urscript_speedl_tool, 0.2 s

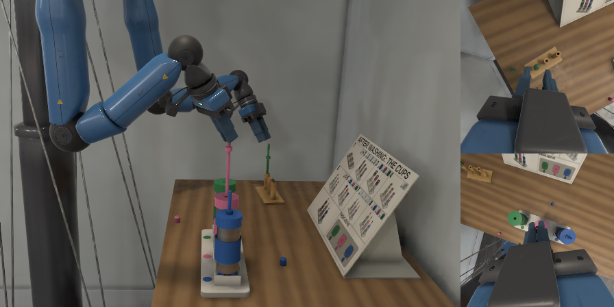R 6 255 1083, 45 85 27, 52 0 -85, 7. L 132 386 1625, 44 85 -28, -54 -1 -84, 28. Base. Camera 586, 1 27 96, 100 -3 0

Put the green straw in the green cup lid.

speedl(in_tool([-0.017, -0.001, 0.028, 0.00, 0.00, 0.00]), a=5) # right
rq_move(255) # right
speedl(in_tool([0.002, 0.001, 0.103, 0.01, 0.00, -0.01]), a=5) # left
rq_move(180) # left
set_base([0.000, 0.000, 0.00])
